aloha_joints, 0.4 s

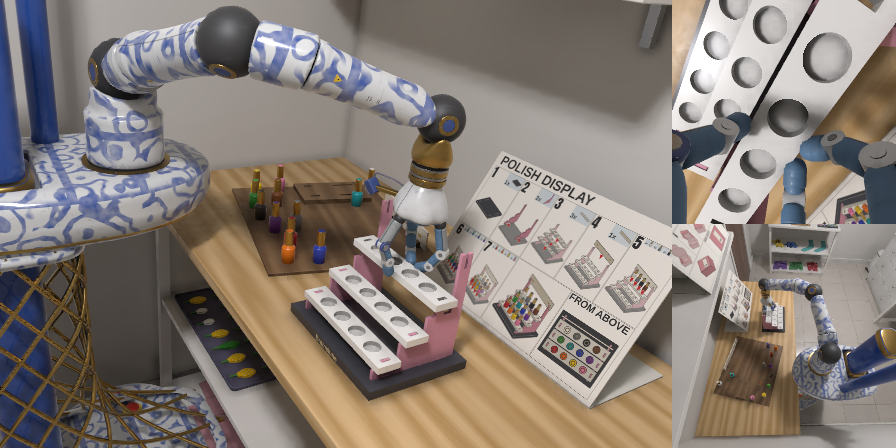R joints -99 -69 -120 72 -59 75 -20, 404 -448 137, -6 1 -100, 100 0 -6, 34, tips 0 -36 147, 10 16 141, -11 16 141. Torso joints 588. Base. Camera -201 -1143 626, 50 76 -42, 86 -51 10
[-1.720, -1.197, -2.087, 1.252, -1.036, 1.308, -0.353, 0.24, 0.000, -0.036, 0.147, 0.010, 0.016, 0.141, -0.011, 0.016, 0.141, 0.588, 0.000, 0.000, 0.000]

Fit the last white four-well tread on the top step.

[-1.725, -1.211, -2.094, 1.248, -1.045, 1.298, -0.350, 0.13, 0.000, -0.017, 0.141, 0.010, 0.005, 0.139, -0.010, 0.006, 0.139, 0.588, 0.000, 0.000, 0.000]
